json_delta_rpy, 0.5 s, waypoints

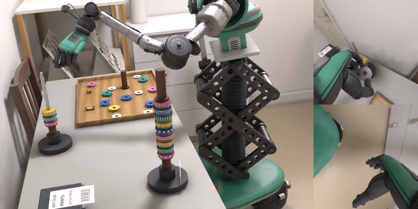R 7 -357 518, -69 16 -70, 60 -42 -68, 96, tips 15 -12 123, 21 106 124, 4 106 125, -13 107 122, -28 104 102. L 641 408 1016, 34 -15 -93, -39 -92 0, 20, tips 17 -23 106, 17 -71 108, 6 -44 68, -10 -41 60, -22 -40 54. Base. Camera 242 1763 1460, 5 -91 -41, -100 -2 -7

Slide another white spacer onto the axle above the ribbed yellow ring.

{"right": {"position": {"x": -0.1, "y": 0.0, "z": -0.1}, "thumb": {"thumb_x": 0.0, "thumb_y": 0.1, "thumb_z": 0.0}, "index": {"index_x": 0.0, "index_y": -0.1, "index_z": 0.0}, "ring": {"ring_x": 0.0, "ring_y": -0.1, "ring_z": 0.0}}, "left": {"position": {"x": 12.6, "y": 116.4, "z": 36.8}, "rotation": {"roll": 0.4, "pitch": 0.0, "yaw": 3.4}, "grip": 0.05, "thumb": {"thumb_x": -0.1, "thumb_y": -1.7, "thumb_z": -0.6}, "index": {"index_x": 0.0, "index_y": 4.0, "index_z": -1.0}, "middle": {"middle_x": 0.0, "middle_y": 0.0, "middle_z": -1.5}, "ring": {"ring_x": -0.1, "ring_y": 0.0, "ring_z": -0.5}, "little": {"little_x": 0.4, "little_y": 0.0, "little_z": -0.3}}, "base": {"forward": 0.0, "left": 0.1, "turn_left": 0.0}}
